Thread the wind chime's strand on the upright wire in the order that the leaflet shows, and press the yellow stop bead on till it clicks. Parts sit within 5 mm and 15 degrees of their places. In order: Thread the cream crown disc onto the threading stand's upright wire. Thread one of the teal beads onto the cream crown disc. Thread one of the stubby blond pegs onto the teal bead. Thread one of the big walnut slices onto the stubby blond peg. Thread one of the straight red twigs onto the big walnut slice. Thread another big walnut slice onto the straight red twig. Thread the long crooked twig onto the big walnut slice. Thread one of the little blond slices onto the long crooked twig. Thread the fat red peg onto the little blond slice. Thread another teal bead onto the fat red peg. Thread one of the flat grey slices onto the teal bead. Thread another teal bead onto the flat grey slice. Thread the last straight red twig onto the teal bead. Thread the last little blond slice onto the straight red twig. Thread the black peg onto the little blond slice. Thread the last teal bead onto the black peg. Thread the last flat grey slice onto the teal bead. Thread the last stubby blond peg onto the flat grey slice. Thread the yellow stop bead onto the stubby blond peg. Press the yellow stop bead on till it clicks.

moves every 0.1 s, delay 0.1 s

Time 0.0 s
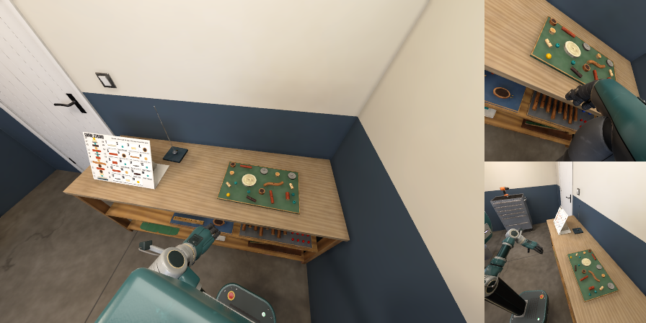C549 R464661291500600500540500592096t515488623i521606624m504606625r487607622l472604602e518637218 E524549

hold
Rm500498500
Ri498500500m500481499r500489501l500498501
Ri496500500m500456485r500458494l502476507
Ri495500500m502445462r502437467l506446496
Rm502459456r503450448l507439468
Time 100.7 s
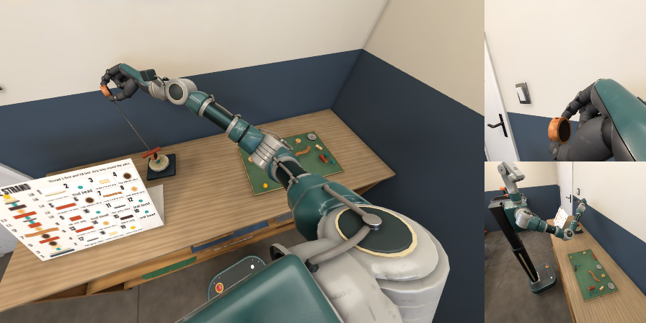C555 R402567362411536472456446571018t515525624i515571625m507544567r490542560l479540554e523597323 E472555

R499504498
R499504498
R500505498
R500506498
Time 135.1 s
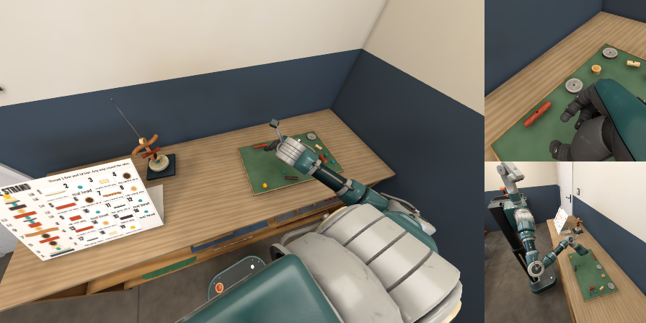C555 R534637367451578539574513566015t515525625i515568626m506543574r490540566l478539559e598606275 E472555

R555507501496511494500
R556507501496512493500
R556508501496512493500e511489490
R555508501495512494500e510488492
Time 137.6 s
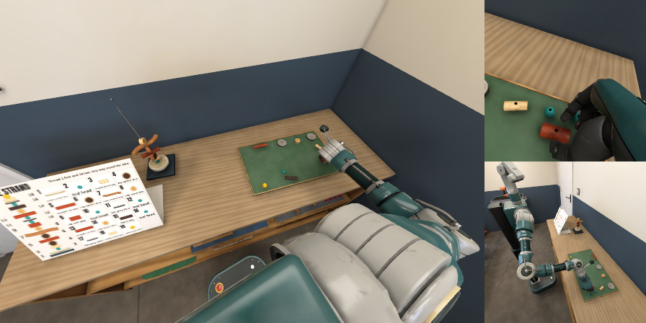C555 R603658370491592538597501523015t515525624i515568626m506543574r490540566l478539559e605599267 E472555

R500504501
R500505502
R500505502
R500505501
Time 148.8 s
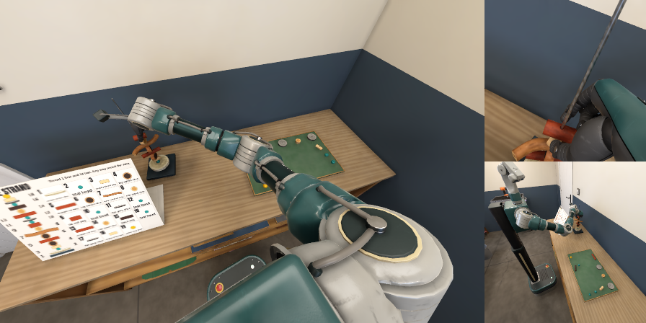C555 R401613362460592495460488591015t515525625i515568626m507544568r490541560l478540554e509594321 E472555

R520489501m500499503
R534486502500502500500m499500502r500500502
R544492502500508500500m499500502r500500502l500500501e535506506
R548503499499513500500t500502500i500497500r500499503l501499502e537511502
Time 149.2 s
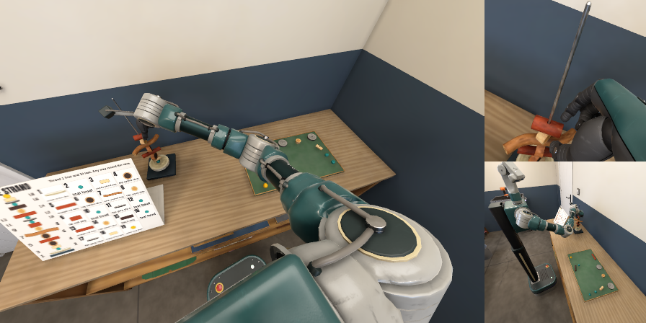C555 R408609363460591495461488591016t515525625i515569626m507543572r490541563l478540557e515595323 E472555

R553509499499517500500t501507499i501493499m500501500r500499501l501499501
R556512498499518500500t500501500i500498500m500501501r500499501l501499501
R558512499499519500500t500501500i499499500
R558512498499519500500i499501500m500500501
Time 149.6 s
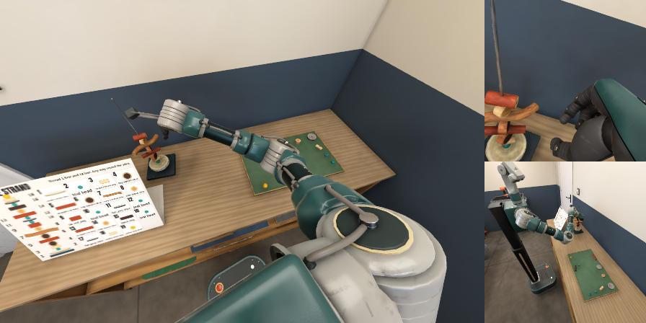C555 R429612363459591503482488598010t515529624i516564625m506544573r490540565l479539559e531601322 E472555

R558511499499518501500e541510490
R558512498499518501500e541507490
R558512499498519500500e540505488
R557512499498519500500e538505486
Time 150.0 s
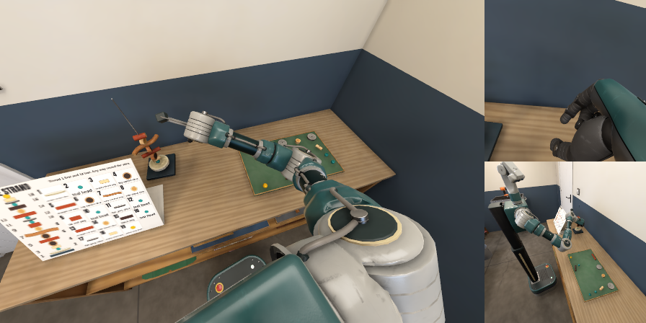C555 R453616364459590513507489599012t515528624i515566625m506544574r490540566l479539559e548605318 E472555

R557512499499519500500e538503485
R558512499499519500500e538501484
R558511499499519500500e538498484
R558511499499519500500
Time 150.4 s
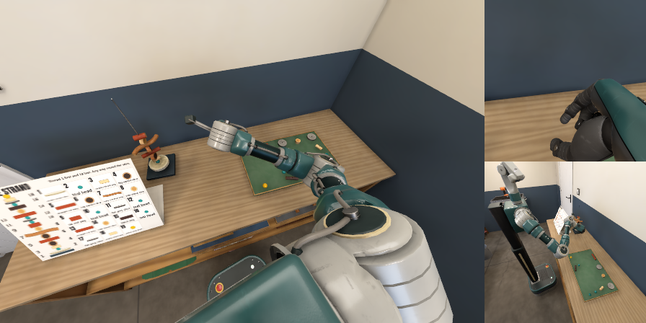C555 R476621364463590521533492594012t515528624i515566625m506544574r490540566l479539559e563607312 E472555

R557512499499518500500
R557512499499518500500
R557511499499518500500e535488483
R557511499499519500500e534485483
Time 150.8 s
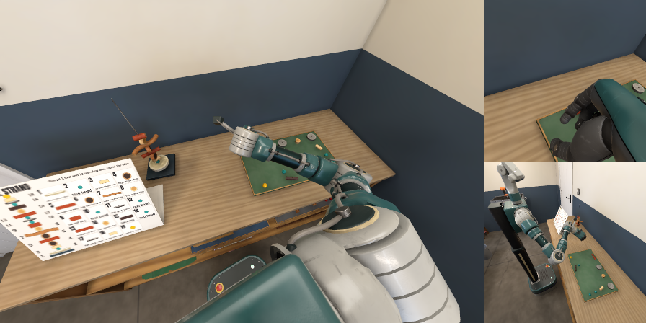C555 R500626365468590529556494583012t515528624i515566625m506544574r490540566l479539559e578605304 E472555

R557511499499519500500e533483483
R556511499499519500500
R556510499499519500500
R557510499499518500500
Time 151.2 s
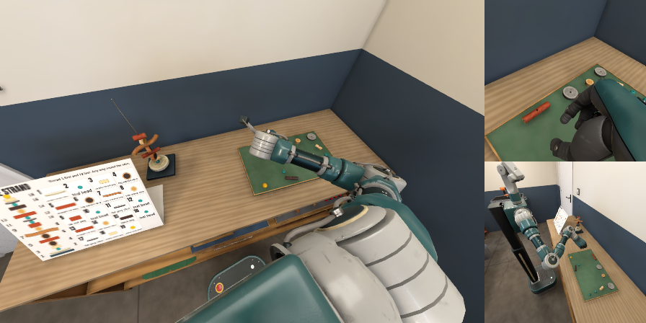C555 R524631365476591535576495565012t515528624i515566625m506544574r490540566l479539559e591599297 E472555

R557511499499518501500e527474485
R557511500499519501500e524473487
R557511500499519500500e520474489
R557510499499518500500
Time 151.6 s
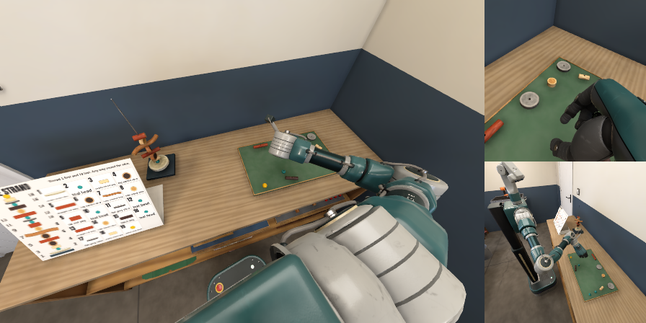C555 R547636365484591538590498543012t515528624i515566625m506544574r490540566l479539559e602589291 E472555

R557510499499518500500
R556510500499519500500
R556511500499519500500
R557510499499519500500e508490490
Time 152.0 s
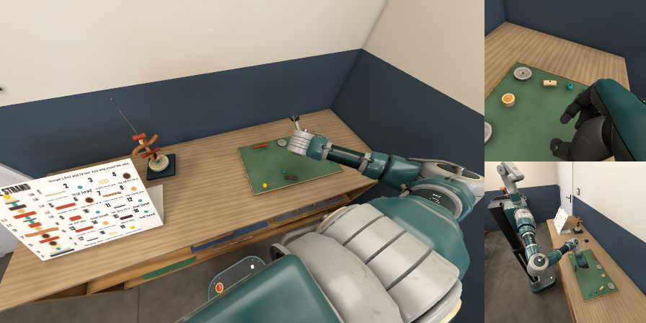C555 R571640366493591540598499519012t515528624i515566625m506544574r490540566l479539559e608580287 E472555

R557510499499518500500e506494490
R557510500499518500500e504500491
R557511500499519500500e502505492
R552513499499518500500e499507497
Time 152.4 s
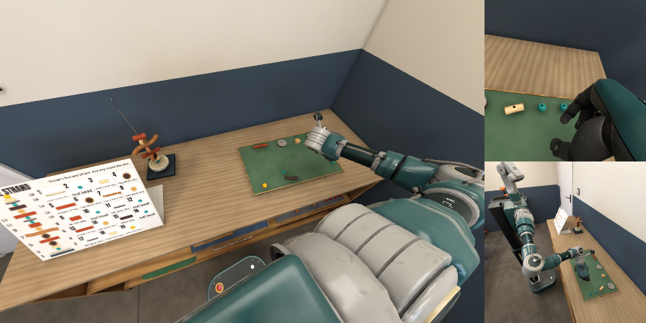C555 R594645366502592539600500493012t515528624i515566625m506544574r490540566l479539559e611577283 E472555

R540520499499514500500
R526526499500508500500
R512529499500504500500
R503525499
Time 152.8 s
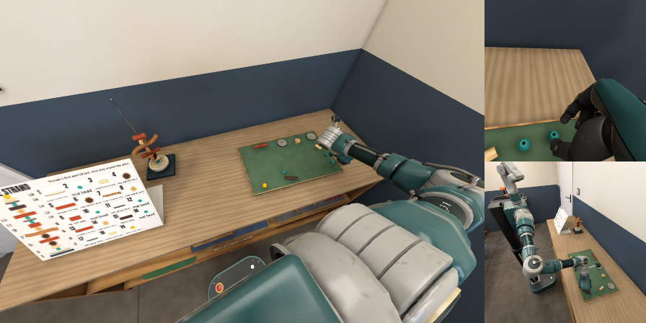C555 R612653367509593537596501474012t515528624i515566625m506544574r490540566l479539559e609581282 E472555

R499513499
R499503499
hold
hold
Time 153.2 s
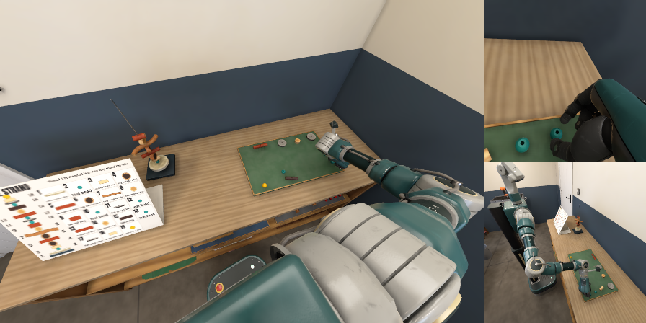C555 R613660367510593536596501472012t515528624i515566625m506544574r490540566l479539559e607586282 E472555

R499500499
R500502500
R501504500
R501504501
R501505500
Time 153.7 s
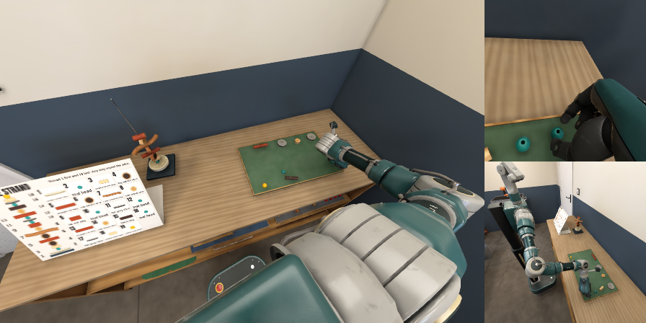C555 R613661367509593537596501473012t515528624i515566625m506544574r490540566l479539559e607587282 E472555

R500505500
R500505499
R500504499
R500505498
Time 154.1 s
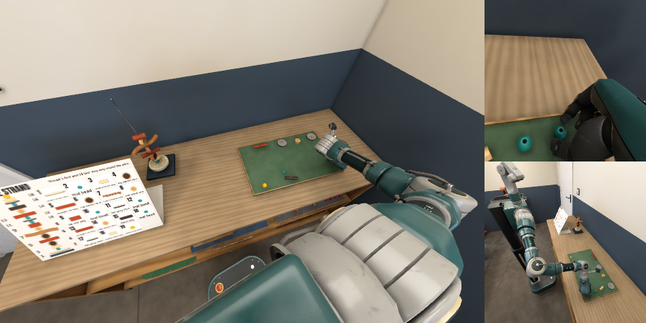C555 R613664367509593536596501473012t515528624i515566625m506544574r490540566l479539559e606589282 E472555

R499505499
R499504499
R500499499
hold
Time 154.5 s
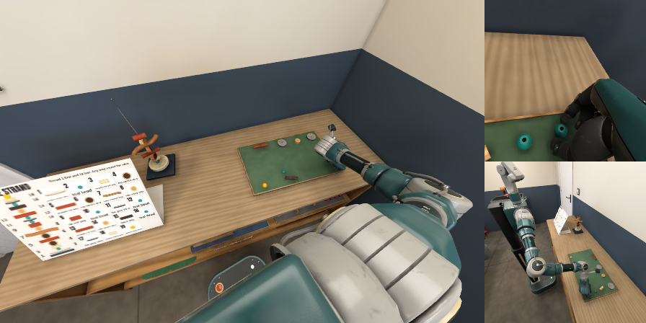C555 R614665368509593537596501472011t515529624i515566625m506544574r490540566l479539559e606590283 E472555

hold
R499499499
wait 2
Rt500503500i500497500
Rt500505500i500495500
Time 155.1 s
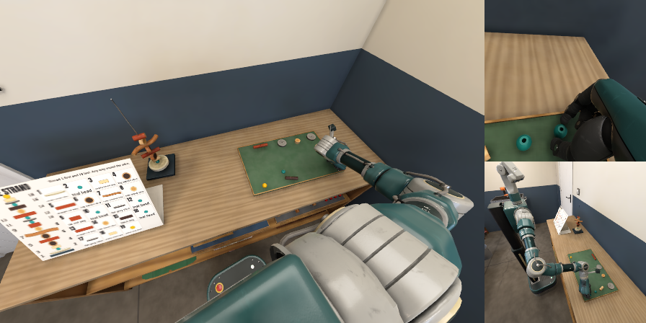C555 R614665367509593536596501472011t515528624i515566625m506544574r490540566l479539559e606590282 E472555

hold
Rt500505500i501495500
Rt500501500i500498500
Rt500503499i500497499m500500499r500500499l500500499
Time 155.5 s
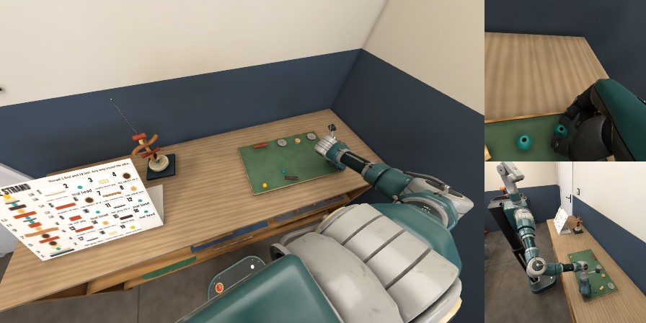C555 R614665367509593537596501472006t515532625i516561626m506544574r490540566l479539559e606590282 E472555

Rt500505499i500495499m500500498r500501498
Rm500500497l500500498
Rr500501498
hold
hold
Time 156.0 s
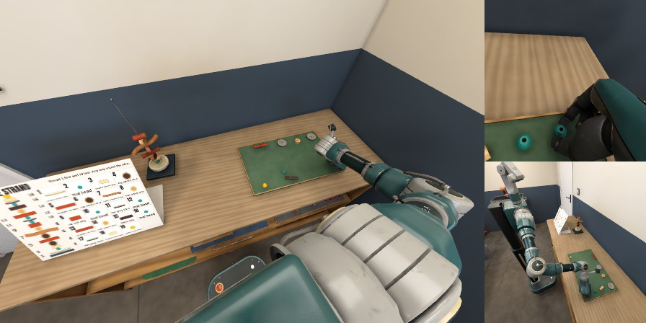C555 R614665367509593537596501472005t515532625i515561626m506544571r490541563l479539557e606590282 E472555

R499482499
R496466499501499500500
R486461499501495500500
R474469497500490500500
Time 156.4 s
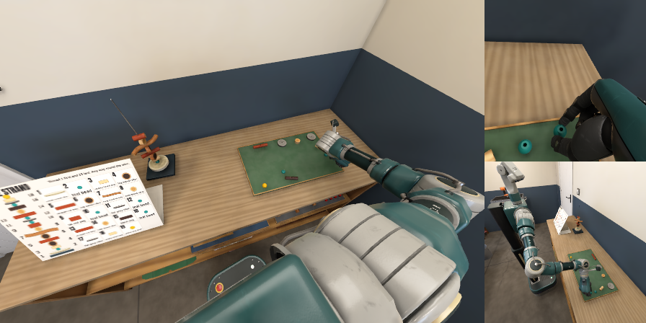C555 R612656367509592537596501474005t515532625i515561626m506544571r490541563l479539557e608586282 E472555

R462472498500485500500e507481500
R453474498500482500500e505483502
R448475498500481500500e503486504
R447475498500480500500e502488505
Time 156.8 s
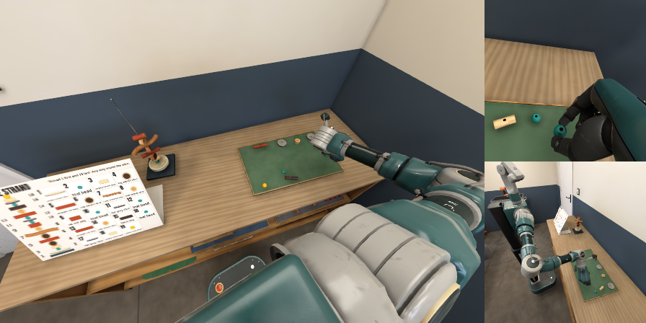C555 R596645367501592538600501495005t515532625i515561626m506544571r490541563l479539557e611578282 E472555

R447475498500480500500e500488508
R448474498500480500500e498488511
R448474499500480500500e498484514
R448475499500480500500
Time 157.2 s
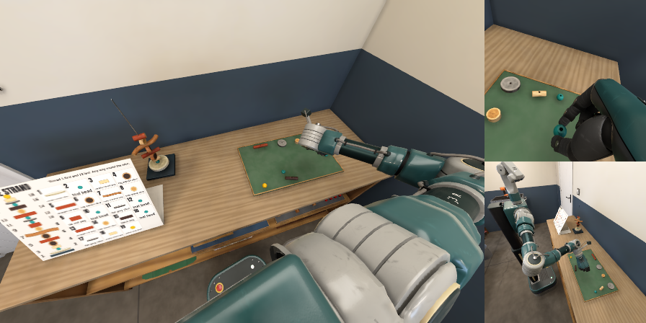C555 R575635366491592538597500523005t515532625i515561626m506544571r490541563l479539557e611572285 E472555

R447475499500480501500e495495513
R446475499500480501500e494504511
R446476498500480501500
R447475499500480500500
